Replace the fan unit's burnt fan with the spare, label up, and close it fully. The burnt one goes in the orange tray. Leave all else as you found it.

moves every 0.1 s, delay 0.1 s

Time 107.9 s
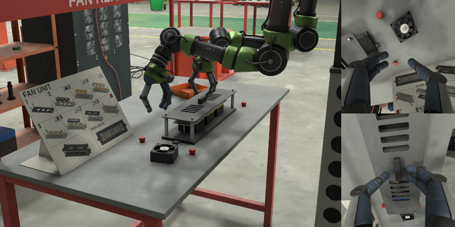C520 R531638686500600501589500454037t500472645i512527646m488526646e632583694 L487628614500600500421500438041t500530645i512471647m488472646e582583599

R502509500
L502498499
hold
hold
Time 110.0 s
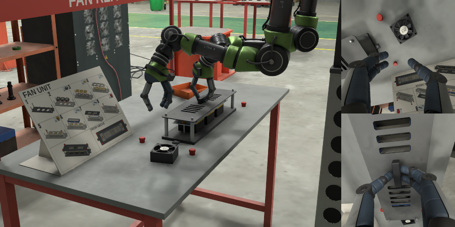C520 R531642686500600500589500454013t500483645i512512647m488513646e632583694 L487627613500600500421500439041t500530645i512471647m488472646e583583598

Rt500533479i500472484m500474486
Rt500532481
Ri500473485
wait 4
R501497501
hold
hold
hold
R501492500
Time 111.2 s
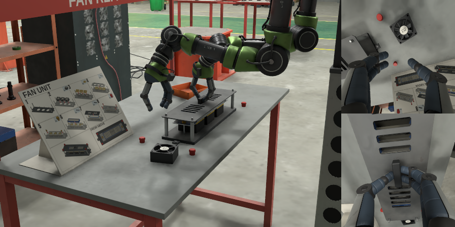C520 R531642687500600500589500454009t500485644i512511646m488511646e632583694 L487627613500600500421500439041t500530645i512471647m488472646e583583598

R501487500
R501480500
R502476500
R505465498
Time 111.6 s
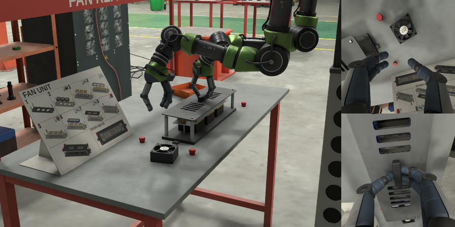C520 R531640686500600500589500454009t500485644i512511646m488512646e632583694 L487627613500600500421500439041t500530645i512471647m488472646e583583598

R513457494
R533463483
R554478472
R569492464
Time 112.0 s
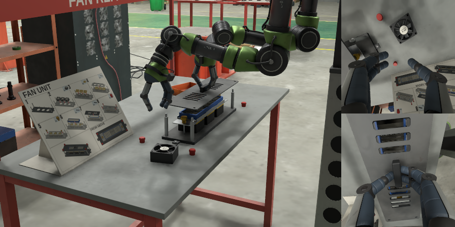C520 R535628685499600500589501454009t500485644i512511646m488512646e635583694 L487627613500600500421500439041t500530645i512471647m488472646e583583598

R573500463
R564515468t500530482m500473486
R551532475
R531549485499500499500
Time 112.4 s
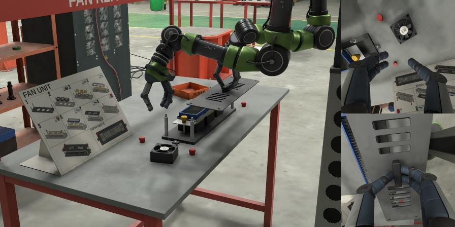C520 R557628673499600501589501454009t500485644i512511646m488512646e651582701 L488626613500600500421500439041t500530645i512471647m488472646e583583598

R515559492
R506562497
R502560498
R502550499
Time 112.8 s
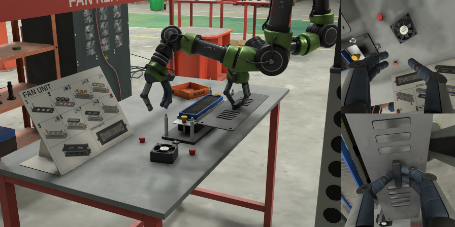C520 R565646670500600500589500454009t500485644i512511646m488512646e655581704 L487627614500600500421500439041t500530645i512471647m488472646e583583598

R502540499
R502527500
R501517500
R501507500
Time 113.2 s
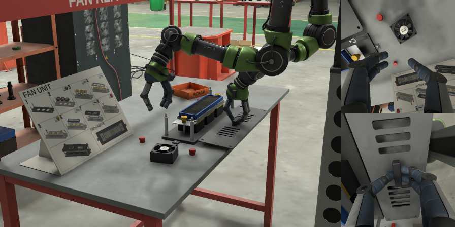C520 R565662669500600500589500454009t500485644i512511646m488512646e652582703 L487627613500600500421500439041t500530645i512471647m488472646e583583598

hold
hold
hold
R501498500t500530483m500473485
R501500500t500523488i500479489m500479489
